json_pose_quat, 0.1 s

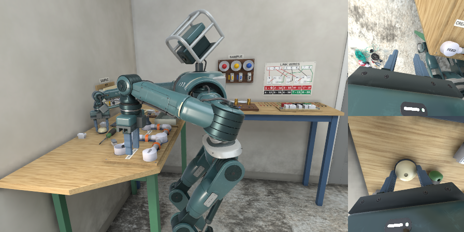R 603 -233 874, 0 0 -100, -99 -11 0, 54. L 325 385 1001, 5 -2 -100, -31 -95 0, 42. Base. Camera 220 1024 1277, -5 -96 -26, -100 7 -4
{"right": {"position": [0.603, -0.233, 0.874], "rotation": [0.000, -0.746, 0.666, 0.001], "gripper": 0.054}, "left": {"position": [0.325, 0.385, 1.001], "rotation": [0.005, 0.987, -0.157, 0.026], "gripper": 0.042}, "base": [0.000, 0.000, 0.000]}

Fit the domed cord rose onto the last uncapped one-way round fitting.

{"right": {"position": [0.603, -0.232, 0.888], "gripper": 0.044}, "left": {"position": [0.324, 0.384, 1.001]}}
